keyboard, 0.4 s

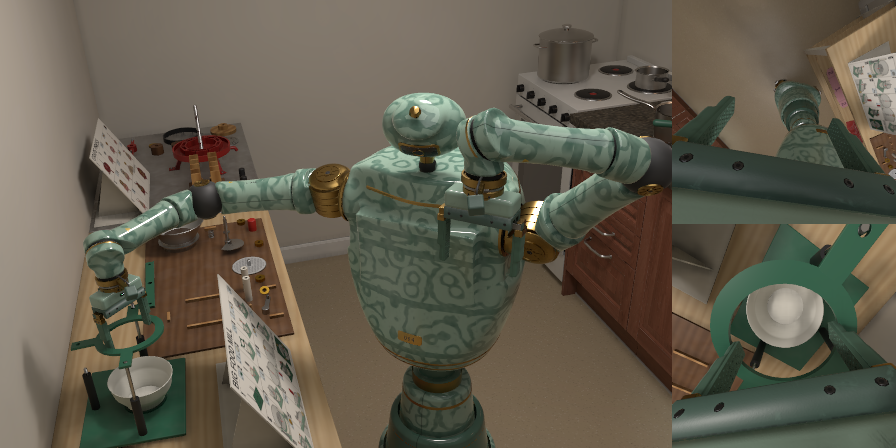R -532 958 1340, 7 100 -5, -56 0 -83, 100. L 195 623 1021, -4 100 -6, -86 0 51, 110. Base. Camera 1168, -3 47 88, 100 6 0

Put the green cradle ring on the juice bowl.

R> f8 z6
